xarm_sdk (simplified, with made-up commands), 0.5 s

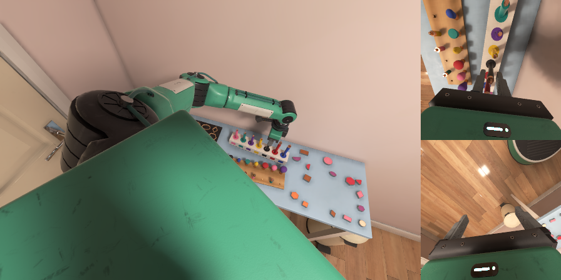R 409 -560 254, 0 0 -100, 0 100 0, 110. L 620 249 116, -1 0 -100, 89 46 -1, 26. Base. Head 52 57. Camera 98 54 863, 33 43 -84, 79 -62 0
right.set_servo_cartesian([408.7, -560.4, 254.2, 179.9, -0.1, -180.0])
right.set_gripper_position(850)
left.set_servo_cartesian([619.8, 249.4, 116.0, -179.4, 0.0, 117.2])
left.set_gripper_position(198)
base.move(0.0, 0.0, 0.0)
head.move(52.0, 57.1)

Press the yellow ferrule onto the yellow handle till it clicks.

right.set_servo_cartesian([408.8, -560.4, 254.3, 179.9, -0.1, -180.0])
left.set_servo_cartesian([608.8, 247.0, 172.8, -179.5, 0.0, 118.2])
